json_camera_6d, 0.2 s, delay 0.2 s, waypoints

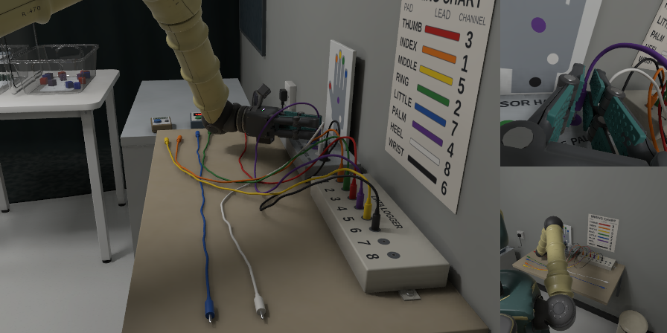R 139 -88 1078, 93 14 -35, -38 36 -85, 10. Base. Camera 1219, 0 -92 -38
{"arm": {"position": [0.139, -0.088, 1.078], "rotation": [-0.003, -0.922, -0.387, -0.377, 0.359, -0.854], "gripper": 0.010}, "base": [0.000, 0.000, 0.000]}

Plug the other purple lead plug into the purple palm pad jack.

{"arm": {"position": [0.139, -0.076, 1.083], "rotation": [0.001, -0.920, -0.392, -0.378, 0.363, -0.852], "gripper": 0.000}, "base": [0.000, 0.000, 0.000]}
